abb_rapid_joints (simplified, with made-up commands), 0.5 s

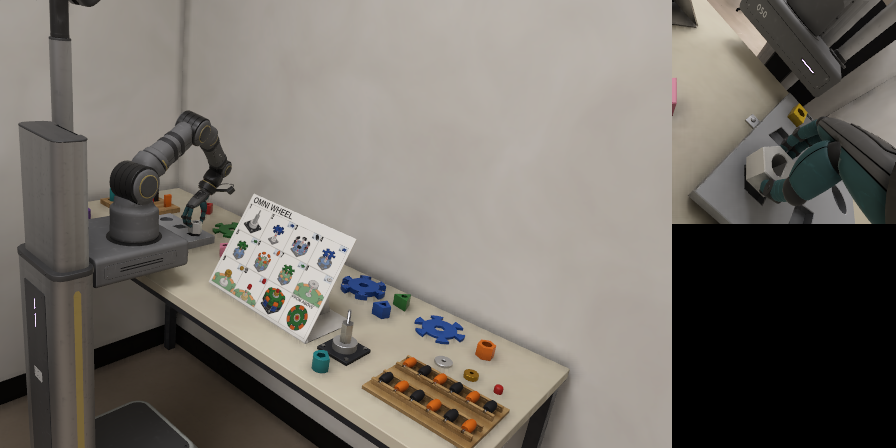R joints -12 54 17 79 2 82 -155, 397 179 872, 0 0 -100, -100 -2 0, 32, tips 13 17 104, 18 62 105, 3 62 105. Torso joints 589. Base. Camera -751 -1377 1597, 73 59 -33, 66 -74 13
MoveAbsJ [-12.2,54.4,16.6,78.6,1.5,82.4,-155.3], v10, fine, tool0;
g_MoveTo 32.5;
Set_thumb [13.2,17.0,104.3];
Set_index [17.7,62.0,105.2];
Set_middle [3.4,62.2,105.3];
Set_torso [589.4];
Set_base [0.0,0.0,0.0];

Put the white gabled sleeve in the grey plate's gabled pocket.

MoveAbsJ [-13.4,56.2,16.7,76.3,0.8,83.1,-155.4], v20, fine, tool0;
g_MoveTo 17.9;
Set_thumb [13.2,39.0,98.3];
Set_index [17.2,48.9,102.2];
Set_middle [4.1,54.1,103.7];
Set_base [0.1,0.0,0.0];
